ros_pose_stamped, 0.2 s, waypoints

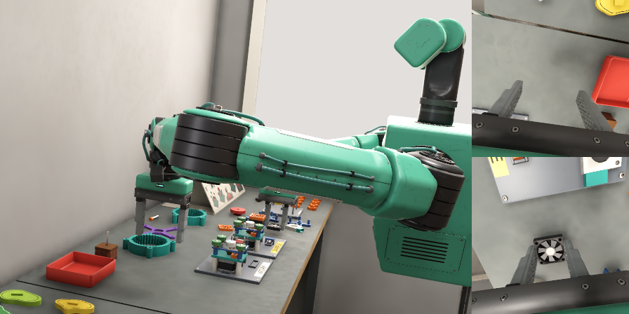R 434 -439 25, 0 1 -100, 100 0 0, 39. L 578 161 129, 0 0 -100, 100 0 0, 80. Base. Camera 155 1282 493, 24 -96 -15, -96 -25 10
right_pose: {position: {x: 0.4344, y: -0.4394, z: 0.0252}, orientation: {x: -0.708, y: -0.706, z: -0.002, w: 0.002}}
right_gripper: {position: 0.0390}
left_pose: {position: {x: 0.5780, y: 0.1605, z: 0.1285}, orientation: {x: 0.707, y: 0.707, z: 0.002, w: 0.001}}
left_gripper: {position: 0.0801}
base: {forward: 0.0000, left: 0.0000, turn_left: 0.000}

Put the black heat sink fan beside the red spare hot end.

right_pose: {position: {x: 0.4349, y: -0.4284, z: 0.0677}, orientation: {x: -0.705, y: -0.710, z: -0.001, w: 0.000}}
right_gripper: {position: 0.0349}
left_pose: {position: {x: 0.5776, y: 0.1614, z: 0.1286}, orientation: {x: 0.707, y: 0.707, z: 0.002, w: 0.002}}
base: {forward: 0.0003, left: 0.0000, turn_left: 0.000}
